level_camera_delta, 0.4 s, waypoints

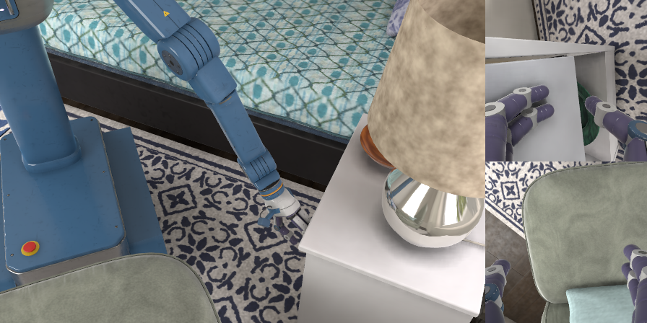R -568 704 367, 0 100 0, 94 0 33, 126, tips 0 -75 146, 12 74 147, -12 74 147. L 138 1067 759, 48 80 -35, -63 59 50, 38, tips 0 31 145, 12 -28 146, -12 -21 145. Camera 1459, -1 72 69, 100 1 0

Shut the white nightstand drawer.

R502501499500500500500 L469496513500500504540t500517500i500480500m500453499
